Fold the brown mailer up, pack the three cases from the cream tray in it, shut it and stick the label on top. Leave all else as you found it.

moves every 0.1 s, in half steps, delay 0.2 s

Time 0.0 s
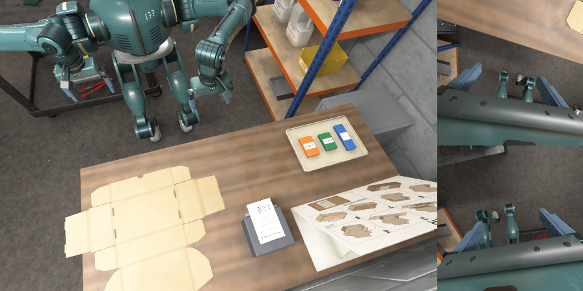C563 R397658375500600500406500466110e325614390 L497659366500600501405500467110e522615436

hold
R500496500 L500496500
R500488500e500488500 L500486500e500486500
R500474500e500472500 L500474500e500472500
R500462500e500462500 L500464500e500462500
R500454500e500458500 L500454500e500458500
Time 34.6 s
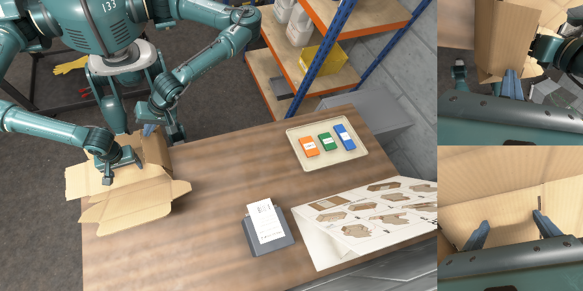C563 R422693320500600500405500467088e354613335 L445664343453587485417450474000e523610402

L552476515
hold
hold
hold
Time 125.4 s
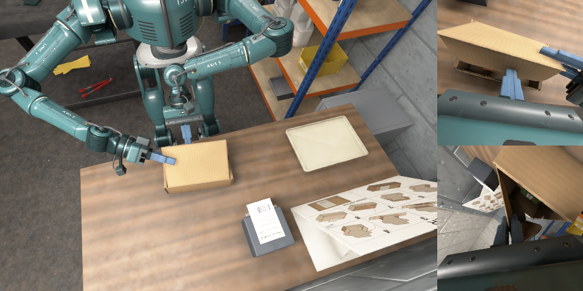C563 R469664317592535483483576563007e355634364 L479666331511579440402500482000e544608387

R500520522474494497500 L502518499
R501522521474494497500 L502518499
R501522520474494497500 L499516503
R500522518474496497500 L500514504
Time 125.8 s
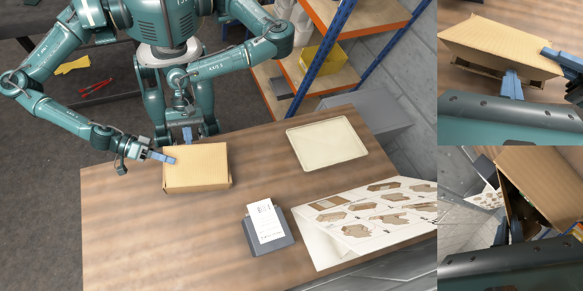C563 R469666319593529478485585550007e354638366 L480670332510579439401500484000e544609387

R500516513484496499500 L501508502
R503510510 L502502499500500500500
hold
hold
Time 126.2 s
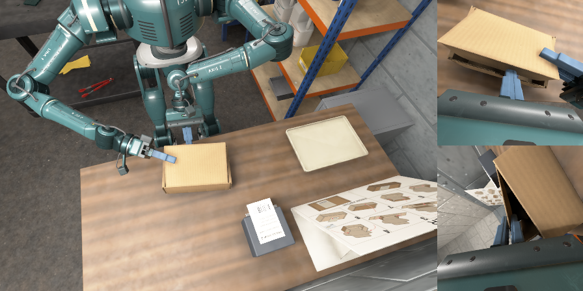C563 R469669320594523475487592536007e353645370 L479672334510579439401500484000e544611387

L506502495523502502512e501488502
L512504497546504504524
L513502496554506507500
L513502498555506509526
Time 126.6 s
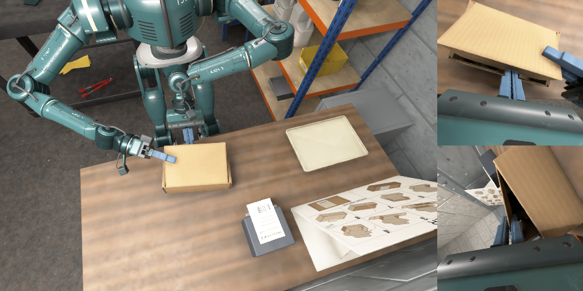C563 R469669320594523475487592536007e353645370 L480673334509586450401501485006e544610387

L513500498557506508500
L512502501554506507512
L509508500540506505500
L506516499523502502500
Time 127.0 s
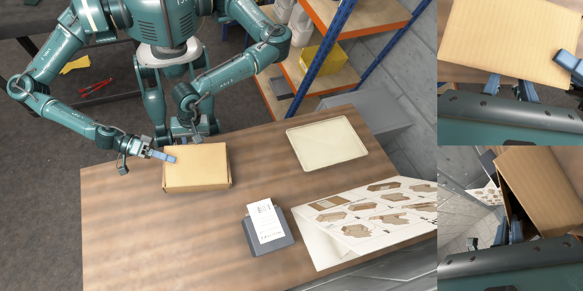C563 R469669320594523475487592536007e353645370 L483674335501600494400501491040e541613385

L505524496509500500500
R502502508503496501516 L504528494503498501500
L504520494
L504520494502498499500
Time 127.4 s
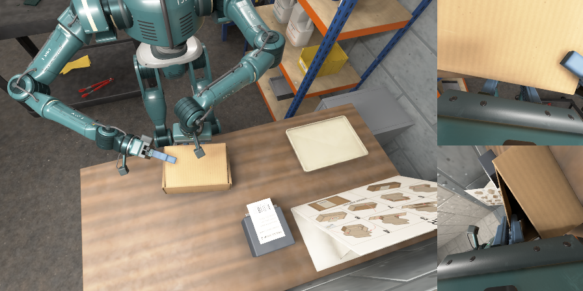C563 R469669320594523475487593535007e353646370 L483676335499600504400500494040e538615384

hold
R498504496500500500497
R479502497
R455502495
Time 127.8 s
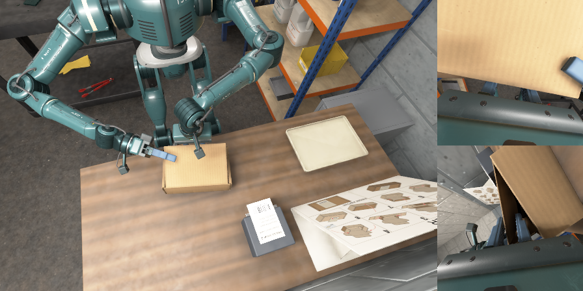C563 R469669322594524476486592536023e353645370 L483676335500600505400500493040e538616384

R443502492502498499500
R441502493
R441500493
R449494491500498504492
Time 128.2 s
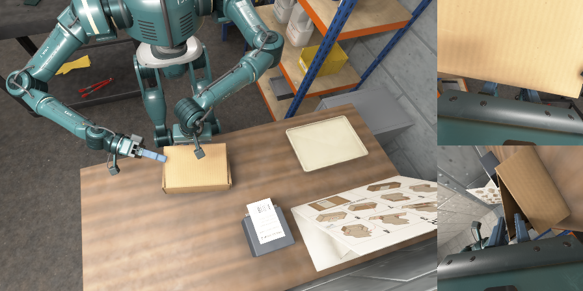C563 R460669321594523477486592536020e349647375 L483676335500600505400500493040e538616384

R473476477496480520500
R500456462492462539486e537458438
R513448454491456551500
R525452459491458551500
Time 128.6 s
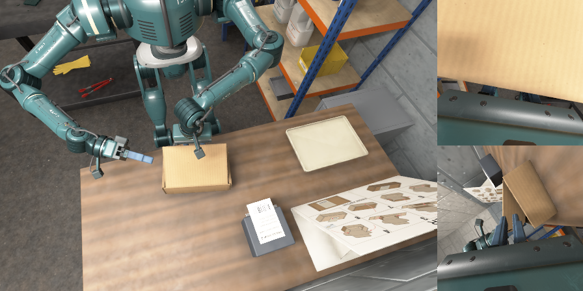C563 R451665318593532486473591532008e345644378 L483676335500600504400500493040e538616384

R559466476494472534500
R590484492497486517500
R567498501499494507500
R524500499
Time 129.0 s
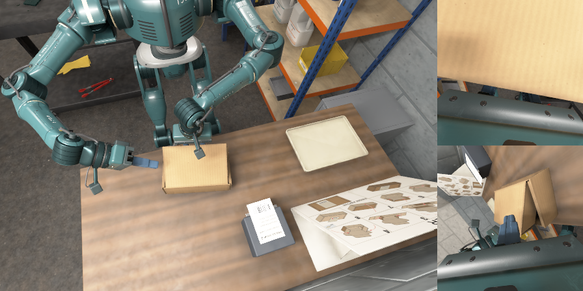C563 R460656311581558505442580516000e361635360 L483676335500600504400500493040e538616384

R501502497
hold
hold
hold
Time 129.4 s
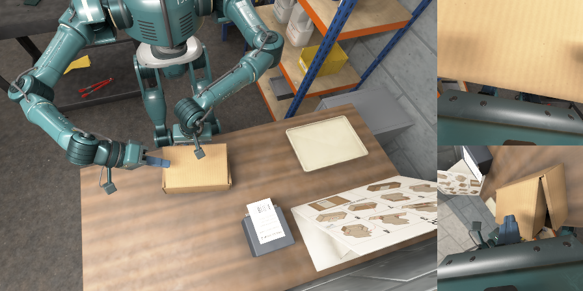C563 R466656311580560506440578515000e368634357 L483676335499600504400500493040e538616384

R501504497
hold
hold
hold
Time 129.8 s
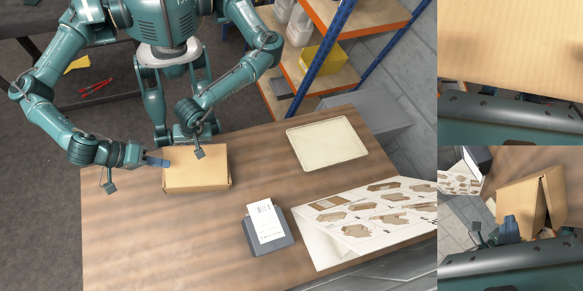C563 R466656311580560506440579515000e368634357 L483676335499600504400500493040e538616384

R499516507502502499500
R496530520502504499500
R496536524
R496536524
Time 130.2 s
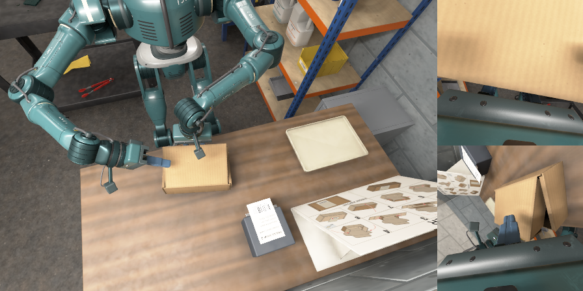C563 R466659313580559505441579516000e366635358 L483676335499600504400500493040e538616384

R498538523501500502500
R498538519 L503516501
R499528512 L503498512502500499500
R501518506501500502500 L507478523500502500495e523478511
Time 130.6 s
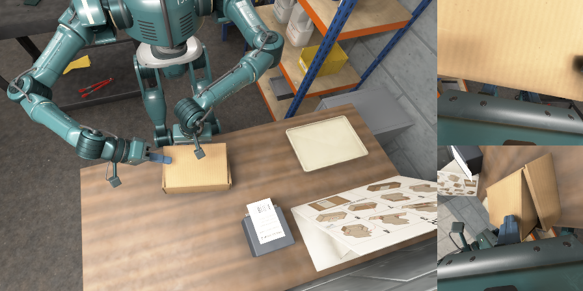C563 R465666318580559504441579516000e362638361 L483676335500600505400500493040e538616384

R500514504 L530464521491502500500
R499518507 L554462516484500499491
R499526507 L568466512482500500500
R500526504 L568466512480500501495
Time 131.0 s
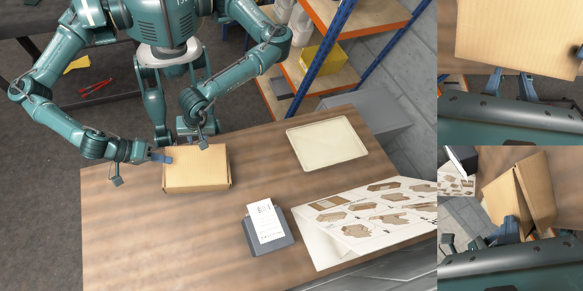C563 R465669319580560504440579517000e362639361 L488671339500600500400500494031e543612386

R500526504 L568466512479500499500
R499526503 L563470512481500498500
R499520503 L539482508
R499514503 L513496500
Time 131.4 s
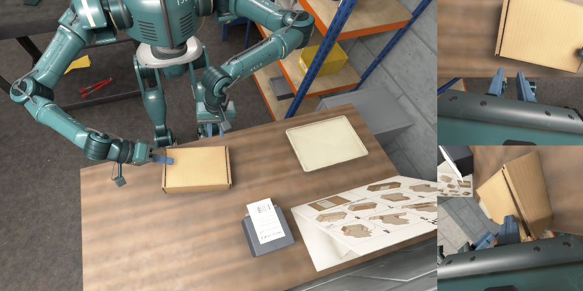C563 R465673320580559504441579516000e361641362 L504663342501599483400500494026e562608399

R496496502
R492474502 L499502498500500500500
R489452501
R491446500e490472498
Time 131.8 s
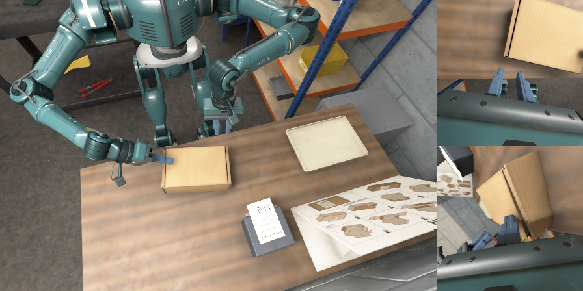C563 R465672321580560505440579517000e361641362 L506662342501598483400500494026e563608400

R496466500e495480498
Re499492498
hold
hold
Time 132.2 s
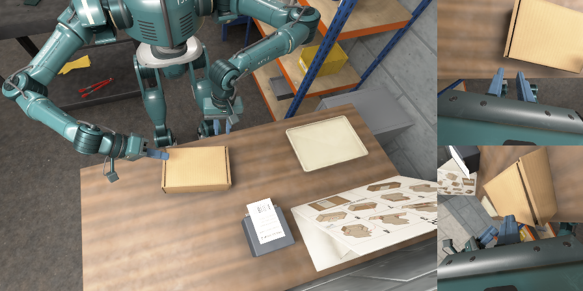C563 R463664321580560505440578517000e359637362 L506662342501598482400500494026e563608400

hold
hold
R500500500
hold
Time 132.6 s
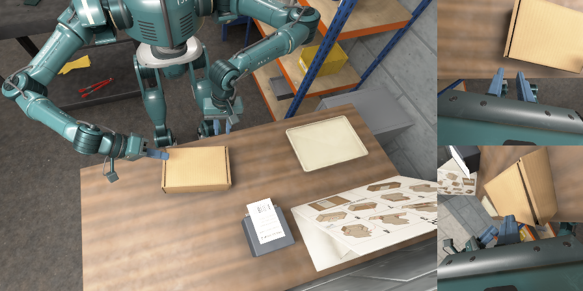C563 R463664321580560505440578517000e359636362 L506662342501598482400500494026e563608400

hold
R489496496495498513510 L518494473495522485500
R480492492489496528500 L536486445488544470500e484478490
R477490489487496533500 L542482435485552465500
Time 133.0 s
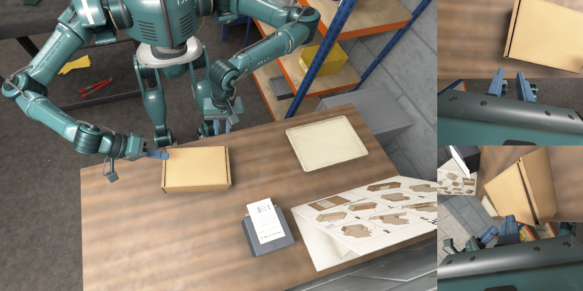C563 R462663320577563504437576515000e360635361 L508662340504598481400504501026e562607400

R477492489485496534516 L542480435483552466500
R477490489485496534500 L539480434483552466500
R474490488487496533516 L539480433484552463500
R473490486487498533500 L537480433484552463500
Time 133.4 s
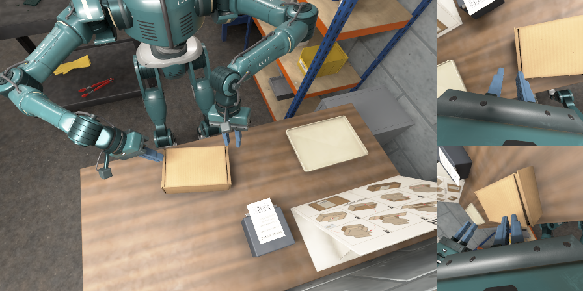C563 R457661318560580499420560506015e362627358 L516658326518592465412531537026e559604398

R474490488488498535505 L535480434485554465500e503490505
R477486489488496535500 L536480436483554466500e506490508
R476486487485496534505 L538478435483552466500
R473488486485496534500 L535478434485552465500
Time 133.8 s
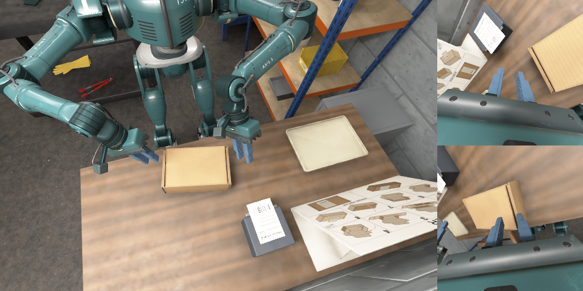C563 R451659315538592491407538499027e367620355 L524653311523581447444556561026e559602398

R474488488488496530500 L532480438486548467500
R486492494493498519500 L520490464490530480500
hold
hold
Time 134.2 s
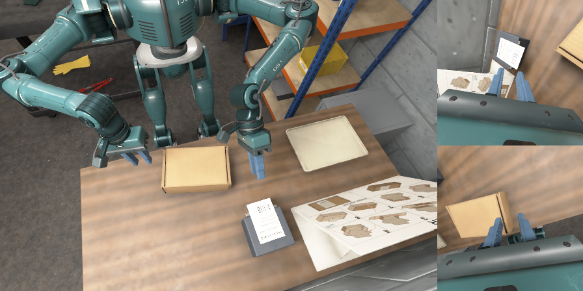C563 R447656312519597484402518494032e371615354 L531650299520571433479570568026e560602399

L497500499
L499500498500500500500
L500500500
R500500500 L499508498500500500503
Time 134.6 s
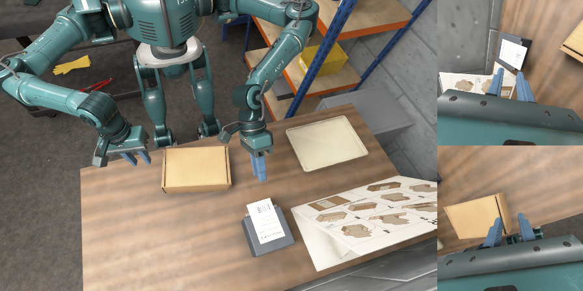C563 R447656312518597484402518495032e371615354 L531650299520571432480571568026e561603399

L502550486
L505594473e485544478
L508606465e475548472
L506592462
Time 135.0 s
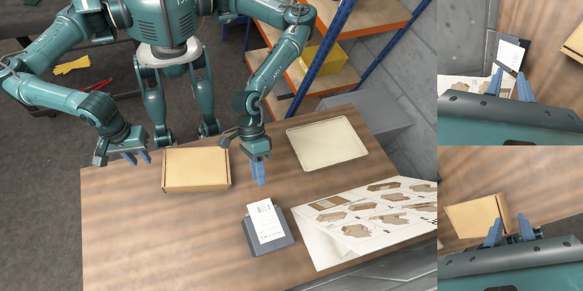C563 R447656312518597484402518494032e371615354 L531657297520571432480571568029e560605398

L509560463
L511530463
R500500500 L511508463
L509502467500500500486
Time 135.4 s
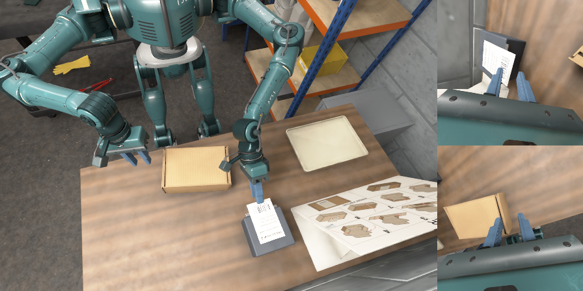C563 R447656312518597484402518495032e371615354 L533674288520571432480571568029e553616391

L505498482
L503492492498500501471
L503488492
L499494498
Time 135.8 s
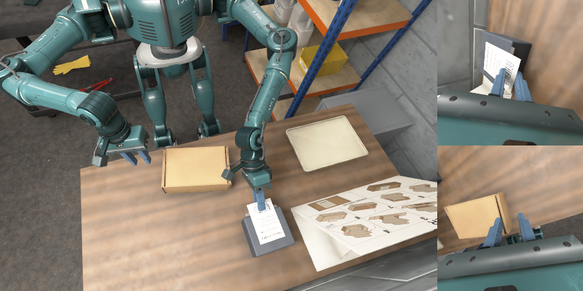C563 R447656312518597484402518494032e371615354 L534674284520571432480571568014e549618389

hold
hold
hold
L493510521504500500500
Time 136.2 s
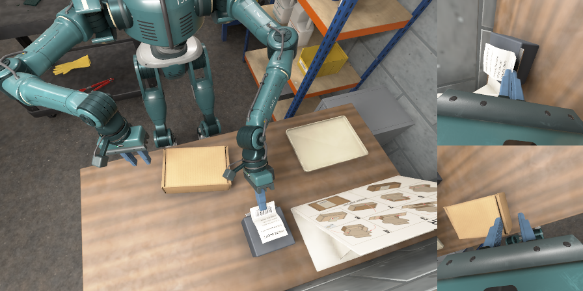C563 R447656312518597484402518494032e371615354 L535671282520569430480572566000e550616389

L489504537502500499500
L487498542500500500500
L489494541500500500500
L489488537497500499500
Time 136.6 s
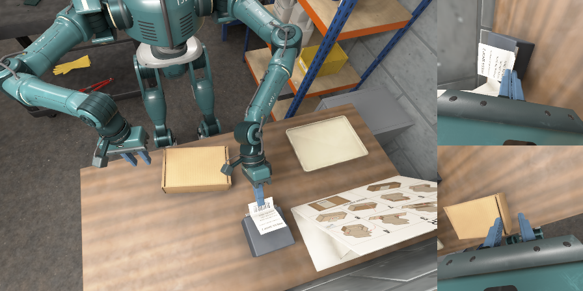C563 R447656312518597484402518494032e371615354 L533671287521568430481573565000e552616391

L491486536495500498500e526484521
L487486542488500497500e526486521
L489478541480500494500
L488480544479500493500
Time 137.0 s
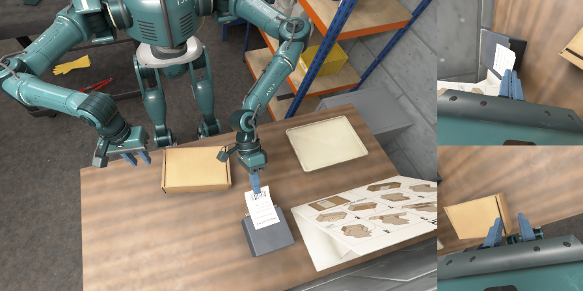C563 R447656312518597484402518494032e371615354 L531667296522563426482577561000e560612397

L488476544477500493500
L486476549470500492500
L485470556463500489500
L481456567455500486500
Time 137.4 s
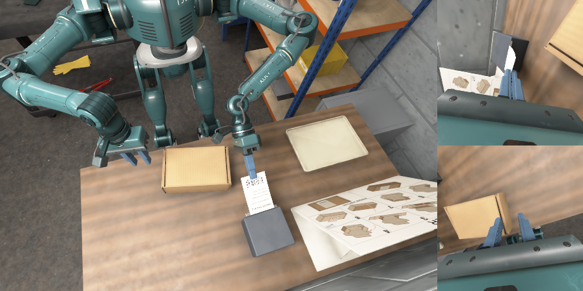C563 R447656312518597484402518494032e371615354 L528662306525547415487588545000e566614402

L478444569454500487500e518514518
L484462545470500492500e509504509
hold
hold
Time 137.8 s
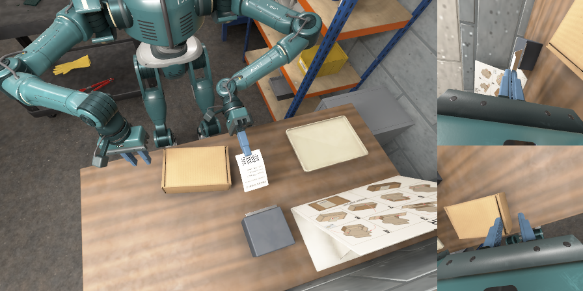C563 R447656312518597484402518494032e371615354 L524653319527520406494598519000e570616406

L501500497
R504500498501500502500 L489500501
R519508489506500508500 L441504506499510498500
R535516481511498513500 L388510512499522498500e461510457
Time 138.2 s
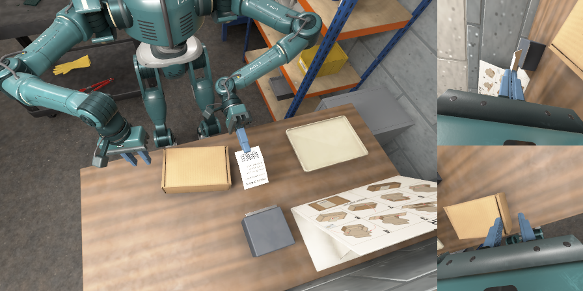C563 R447656312518597484402518495032e371615354 L524653319528517406495598517000e570617406

R544518476514498515500 L365512514500528500500e444508445
R544518476514500515500 L362514513500526500500
R544518476512500516500 L368528512500518500500
R541516478511498514500 L383540510500510500500e417540447
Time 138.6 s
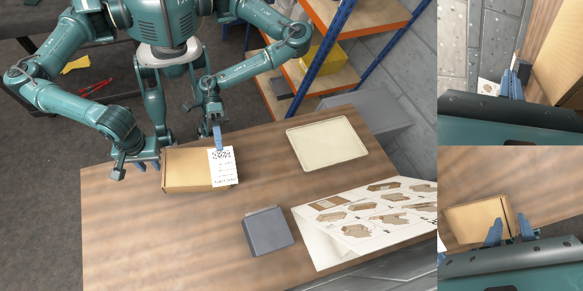C563 R456660307507600494400507495032e388614349 L496655322510517402498599517000e558619395

R524510486507498510500 L429530505e444520467
R509502496502500504500 L476510501500502500500e480508490
hold
L503500501
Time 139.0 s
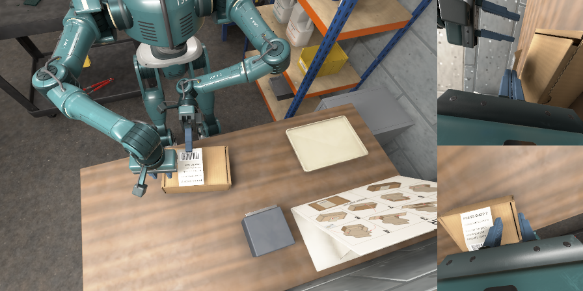C563 R461663304499600501400499494032e401614348 L480661323506517402499599517000e547625388

hold
hold
L499512503
L497524508502502499500
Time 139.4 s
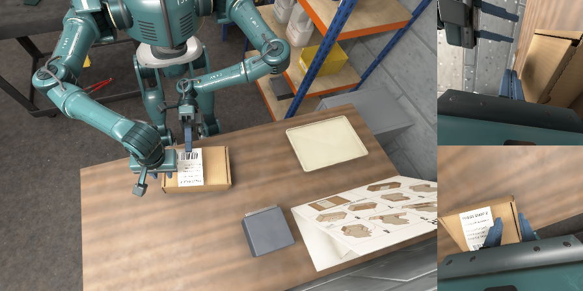C563 R461662304500600500400500495032e401614348 L480661323506517402499599517000e547625388

L496530511
L498530510500500500500
L500530509
R507502501 L499526507
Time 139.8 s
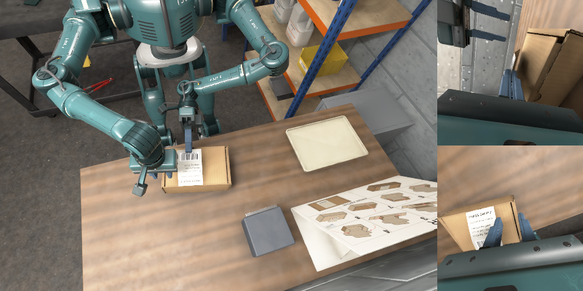C563 R461662304500600500400500495032e401614348 L480666325505518402500598518000e546627388

R544512503 L500516504e495504498
R581524507
R588536508
R570542506 L500500500
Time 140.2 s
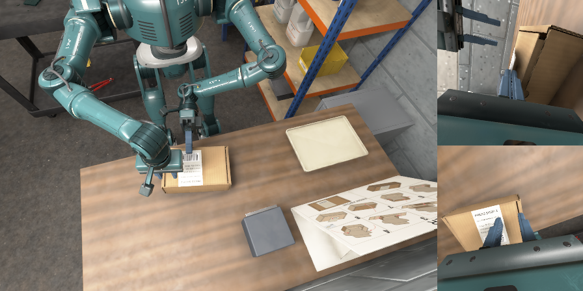C563 R468664305500600500400500495032e405614348 L479670326505517402500598517000e545631388

R537542502
R512540501
R499534498
R499524498 L500500500500500500513
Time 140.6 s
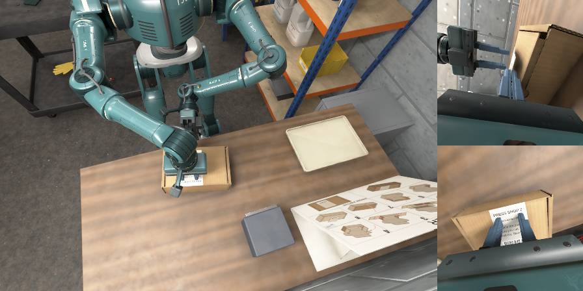C563 R480673306499600500400499495032e420618351 L480670326505517402499598517000e545630388

R499516498
R499516498 L500502500
hold
hold
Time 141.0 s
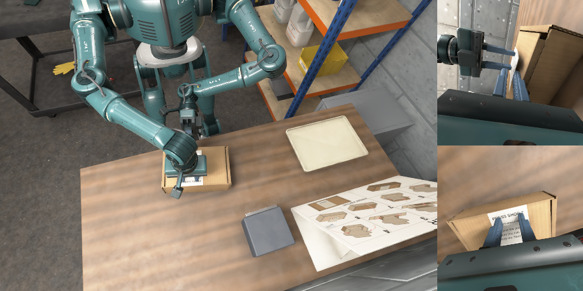C563 R480676306500600500400500495032e420620351 L479670326505517402499599517013e545630388

hold
L498504523504500500500
L498504546509500500503
L498512556516500501503
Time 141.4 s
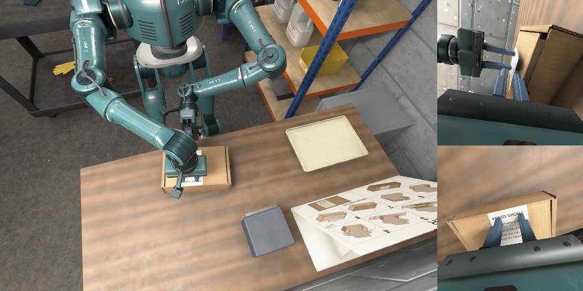C563 R480676306500600500400500495032e420620351 L479670327505517402499599517012e545630388

L499528554522500500486
L498550537531500500500e504506503
R499512498 L499556507535500503500e504502503
L500542487523500502500
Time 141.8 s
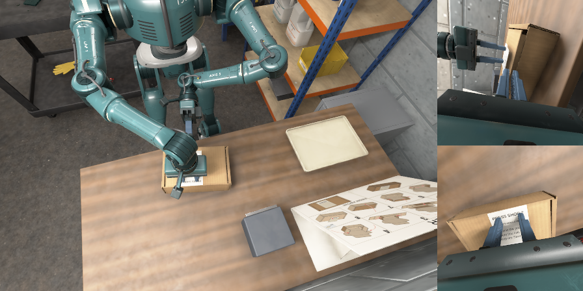C563 R480676306500600500400500495032e420620351 L479673338505529404499596529002e547632389

R501512502 L503520479
R500512513 L501506484502500499500
R499514530
R498514541 L501500497
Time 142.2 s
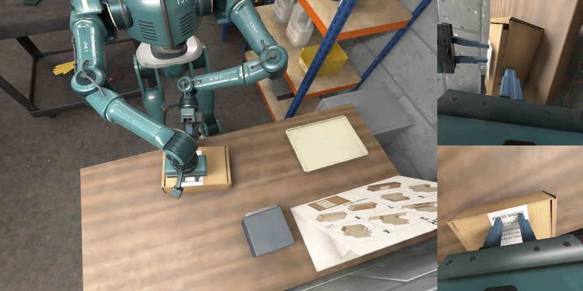C563 R480676307500600499400500495032e419620350 L479681336505542409498591542000e547632389

R497516544
R499518545
R499518545
R498520547
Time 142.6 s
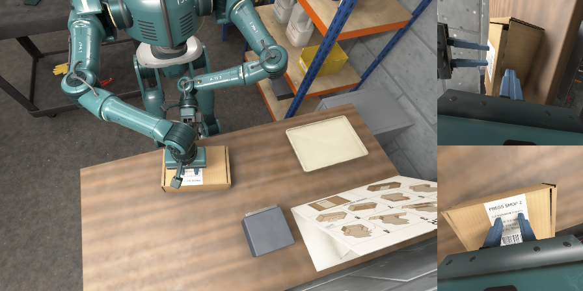C563 R479675314500600498400500495032e413620349 L479681336505543410498591542000e547632389

R498522547
R498524550
R498526552
R498526552
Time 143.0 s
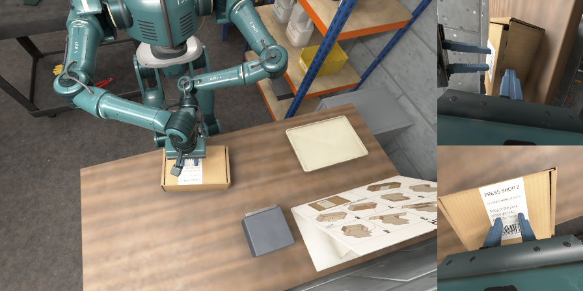C563 R479674320500600497400500495032e410620349 L479681337505543410499590543000e547632389

R498528547
R498530537
hold
R499530516507500501500
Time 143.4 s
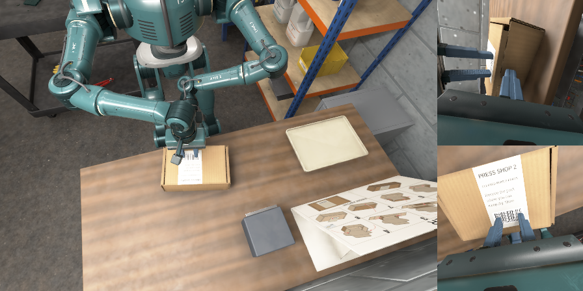C563 R479674327500600497400500494032e407620348 L479681337505542410499591542000e547632390

hold
R500528513
R502516513505502502500 L504500494500502500500
R503498510505504502496 L504500500500504500500
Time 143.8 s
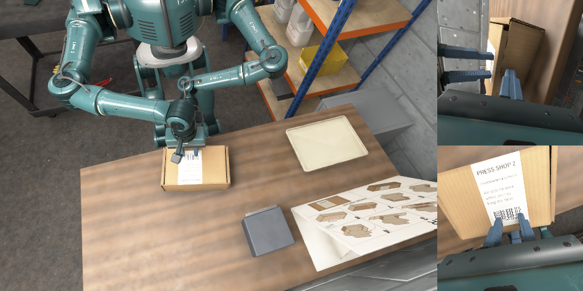C563 R479674327500600498400500495032e407620348 L479681337505543410499591542000e547632389

R492474502 L505498506503502501500
R475454485502502499485 L504498513507500501500
R449464463 L496494515511500499500
R428488448502500499488 L493492508512500501500
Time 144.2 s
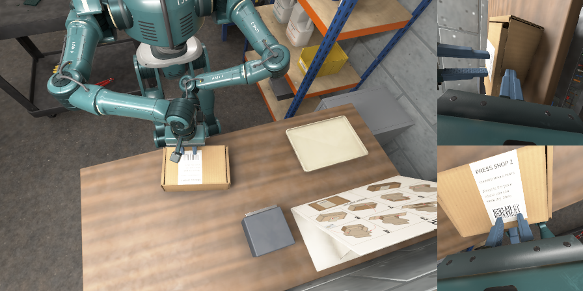C563 R476669327500600500400500497019e405617348 L480680338503545411499589545000e549632390

R419498439 L491492500512500501500
R424504443500500500493 L491492495513500500500
R442522457 L488490494513500500500
R465538474 L490490494512500501500
